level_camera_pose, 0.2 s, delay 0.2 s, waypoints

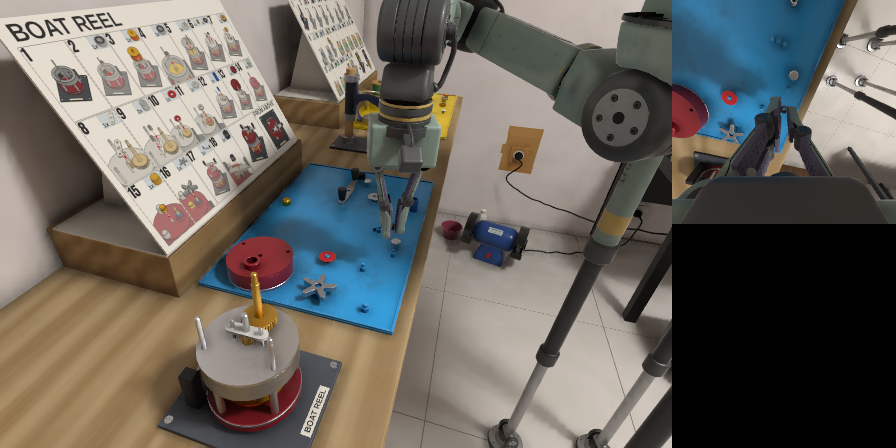R 85 304 475, 0 100 0, 100 0 -2, 7. Camera 387, 1 55 84, 100 -1 0
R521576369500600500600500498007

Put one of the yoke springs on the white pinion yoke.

R515567362500600500599500483000
